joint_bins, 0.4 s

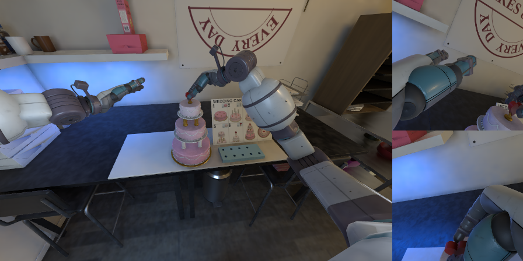R joints 68 42 -19 114 56 -81 75, 757 -188 1239, 20 70 -68, 95 -31 -4, 11, tips 21 34 153, 23 78 155, 9 55 82. L joints 131 51 -116 110 57 -3 103, 746 14 1227, -1 -87 -49, -97 13 -20, 58, tips 88 -109 107, 46 -181 114, 8 -193 122. Torso joints 494. Base. Head -18 37. Camera 189 -27 1474, 75 -25 -61, -32 -95 0

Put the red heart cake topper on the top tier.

128 129 129 128 129 128 127 31 128 129 128 128 129 128 128 128 133 128 128 128 128 128 128 128 123 128 128 128 128 128 128 128 128 128 128 128 128 128 128 128
